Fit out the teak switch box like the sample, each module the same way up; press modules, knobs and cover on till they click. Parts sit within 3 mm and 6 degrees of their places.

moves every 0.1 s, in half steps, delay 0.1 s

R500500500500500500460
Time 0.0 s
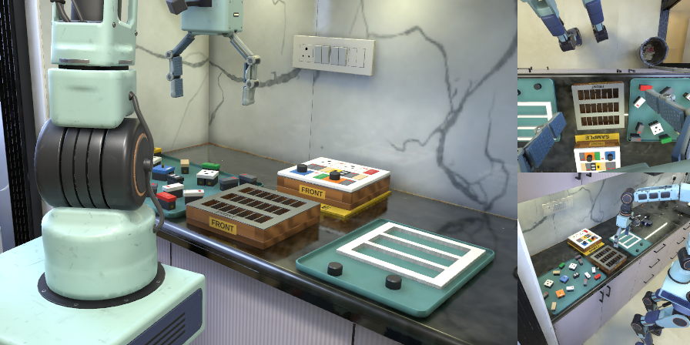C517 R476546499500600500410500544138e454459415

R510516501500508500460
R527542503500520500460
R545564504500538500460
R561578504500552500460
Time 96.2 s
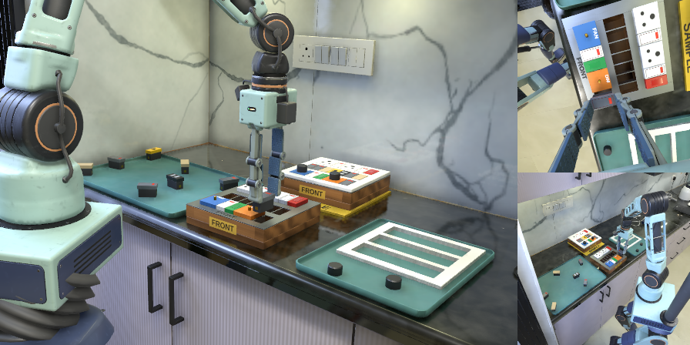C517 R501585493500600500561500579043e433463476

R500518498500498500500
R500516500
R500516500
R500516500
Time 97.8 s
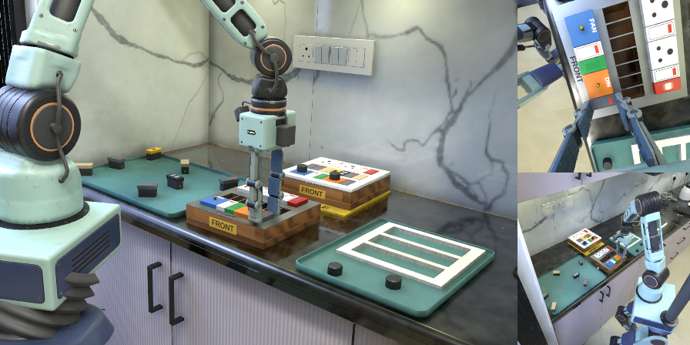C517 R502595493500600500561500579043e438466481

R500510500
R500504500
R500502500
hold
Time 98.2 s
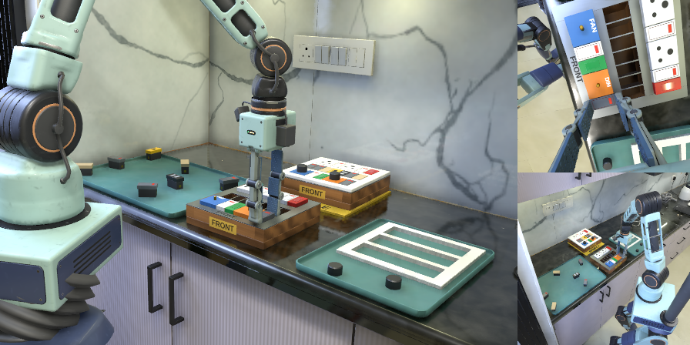C517 R502595493500600500561500579043e437466480

hold
R500502500498500500513
hold
hold
hold
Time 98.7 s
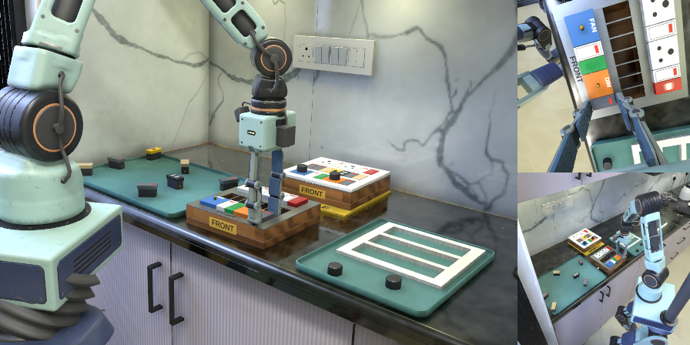C517 R501595493500600500561500579053e437466480

R498482502
R497454506500502500500
R494438529502506500500
R484444563500510500500
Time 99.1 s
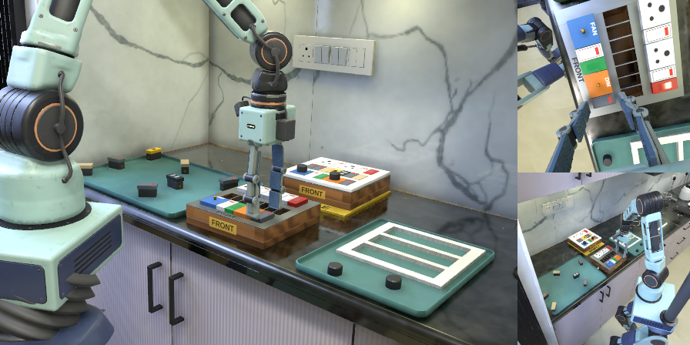C517 R501590494500600500561500579056e435464478

R476462592498512500500
R472478613500516500500
R471492619500518500500
R469498621500520502500
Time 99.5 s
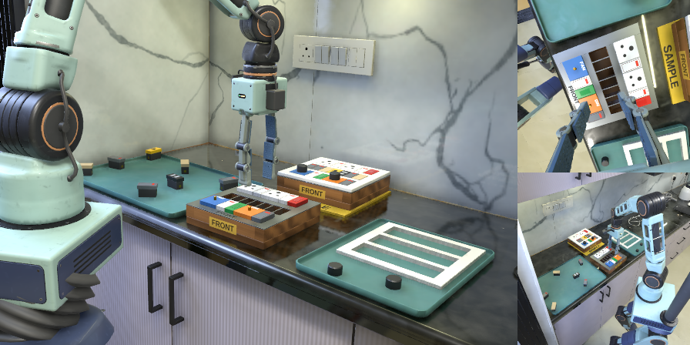C517 R497581512500600500568500573056e430464480

R469500621502520500500
R471500619502518500500
R470500611502516500500
R473502604502516500500
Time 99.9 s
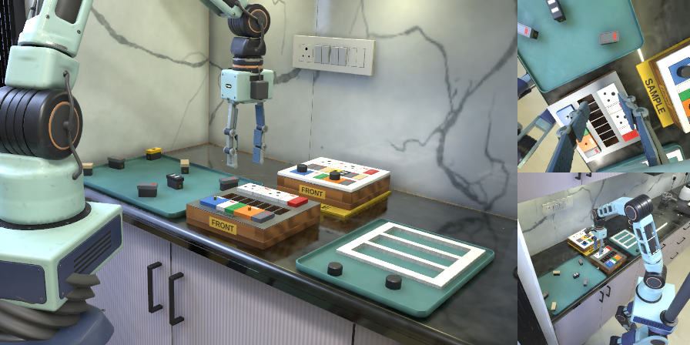C517 R490581538500600499578501562056e428468492

R478500592502512500500
R480500579502508500500
R485500554502506500500
R495500523
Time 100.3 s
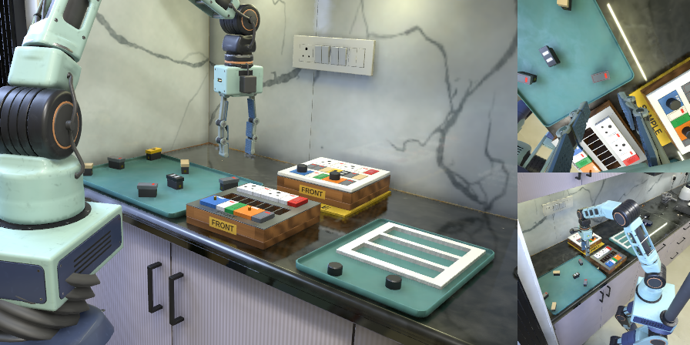C517 R485581558500600499584500555056e427474503

hold
hold
hold
R489524509
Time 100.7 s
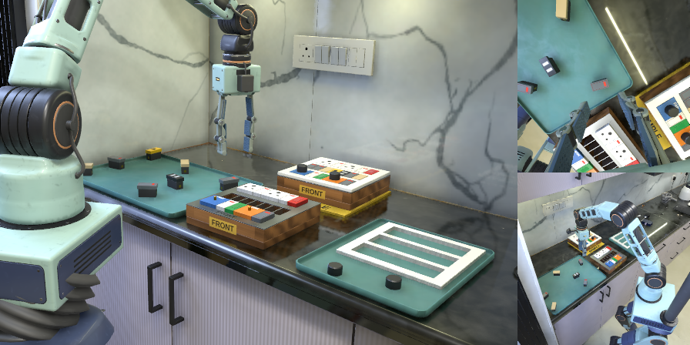C517 R484581561500600500585500553056e427475505

R480548519
R482558518498498500500
R489554509
R494548503
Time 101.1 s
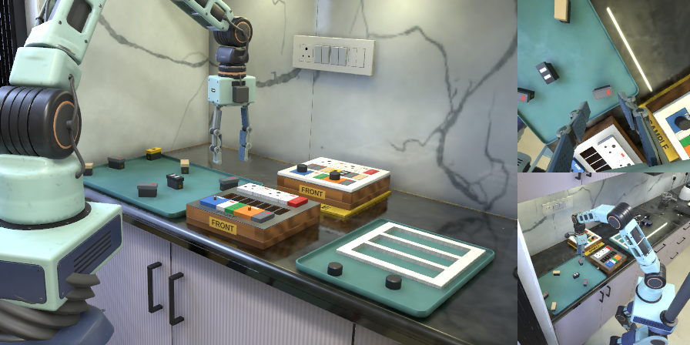C517 R481589564500600499584500554056e427478509

R498540502
R500528500
R502520500
R500510500
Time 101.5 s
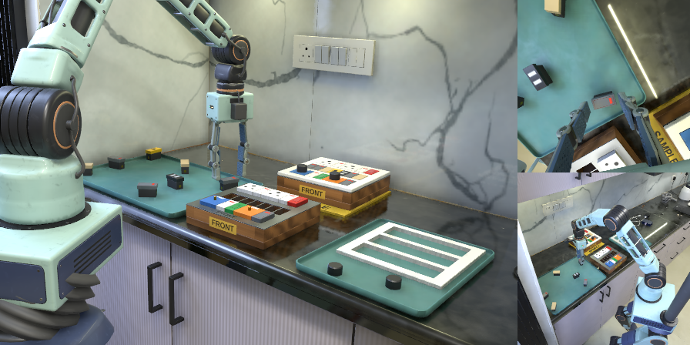C517 R481598565500600499584500554056e428481512

hold
hold
R500500500
R500500500500500500480
hold
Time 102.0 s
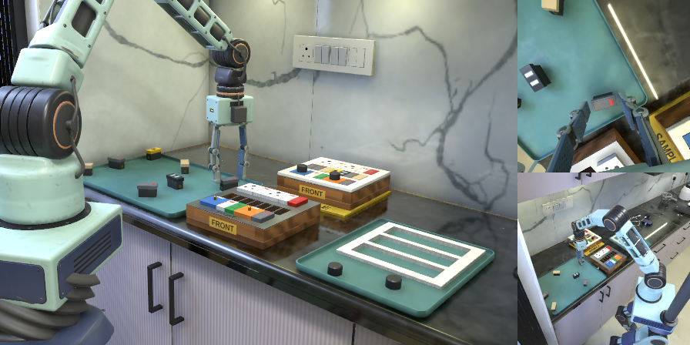C517 R481599565500600499584500554056e428482513

hold
hold
hold
hold
